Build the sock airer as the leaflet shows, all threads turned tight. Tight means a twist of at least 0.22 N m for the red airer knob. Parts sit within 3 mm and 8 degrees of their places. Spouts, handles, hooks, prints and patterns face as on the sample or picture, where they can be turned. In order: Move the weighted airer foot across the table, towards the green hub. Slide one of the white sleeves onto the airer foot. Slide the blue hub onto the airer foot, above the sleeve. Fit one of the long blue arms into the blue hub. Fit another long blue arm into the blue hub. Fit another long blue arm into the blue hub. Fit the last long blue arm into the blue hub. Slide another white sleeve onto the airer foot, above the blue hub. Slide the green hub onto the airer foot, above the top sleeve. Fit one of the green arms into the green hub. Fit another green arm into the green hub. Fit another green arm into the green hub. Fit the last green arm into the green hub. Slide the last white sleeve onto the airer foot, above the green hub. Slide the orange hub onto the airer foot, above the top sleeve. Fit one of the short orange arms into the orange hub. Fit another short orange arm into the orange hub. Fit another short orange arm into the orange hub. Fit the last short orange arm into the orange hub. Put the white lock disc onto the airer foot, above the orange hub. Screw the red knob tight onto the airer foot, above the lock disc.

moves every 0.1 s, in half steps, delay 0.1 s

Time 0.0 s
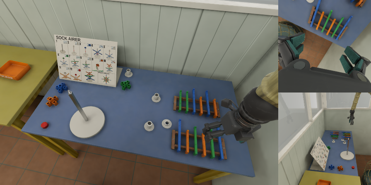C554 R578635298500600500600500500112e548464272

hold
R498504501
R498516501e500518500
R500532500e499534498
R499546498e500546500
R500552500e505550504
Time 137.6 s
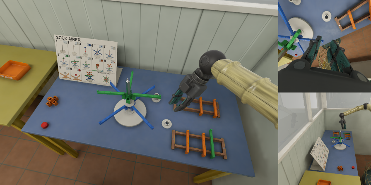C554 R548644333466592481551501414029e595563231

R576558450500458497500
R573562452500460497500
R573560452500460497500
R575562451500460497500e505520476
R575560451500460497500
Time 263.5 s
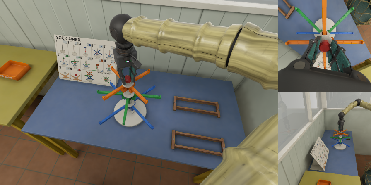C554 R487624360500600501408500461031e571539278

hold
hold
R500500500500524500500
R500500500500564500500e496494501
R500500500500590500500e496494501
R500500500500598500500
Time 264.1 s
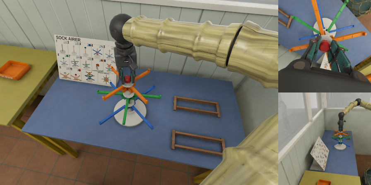C554 R487624360500600500400500502031e570538278

R500500500500598500500e496488501
R500500500500598500500
R500500500500600500500e496490501
R500500500500602500500
R500500500500602500500e493484501
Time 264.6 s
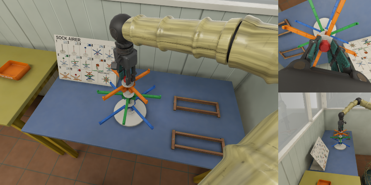C554 R487624360500600500443500582031e569534278

R500500500500602500500
R500500500500604500500e493484501
R500500500500604500500e493486501
R500500500500604500500e493484501
R500500500499604499500
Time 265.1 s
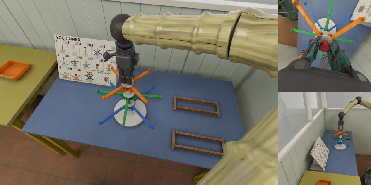C554 R487624360500600500538500593031e567529278

R500500500499604499500e490478501
R500500500500604500500e492484500
R500500500500604500500e490480501
R500500500499604499500e489476503
R500500500499604499500e487474501
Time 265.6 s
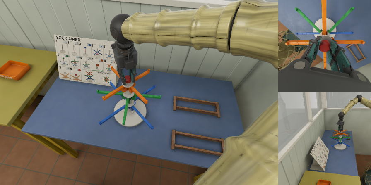C554 R487624360499600500598500519031e564523279

R500500500499604499500e487476501
R500500500499604499500
R500500500499604499500e483472502
R500500500500604497500e483474502
R500500500500604497500
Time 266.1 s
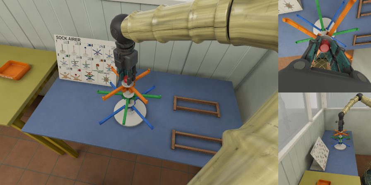C554 R487624360499600501569501428031e560516279

R500500500499604499500e477466505
R500500500499600499500e479470504
R500500500499588499500
R500500500499576499500e479474504
R500500500499570499500
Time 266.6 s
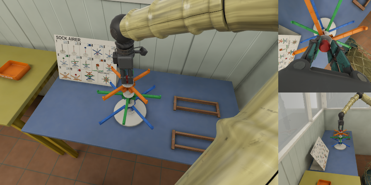C554 R487624360500600501490501401031e555508279

R500500500499566499500e482480504
R500500500500542500500
R500500500500516500500
hold
hold
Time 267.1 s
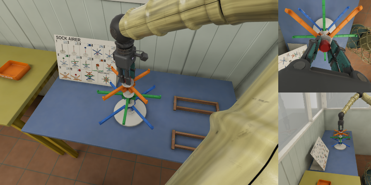C554 R487624360500600500460500408031e552505280

R500500500501500499512
hold
hold
hold
R497500500500476500500
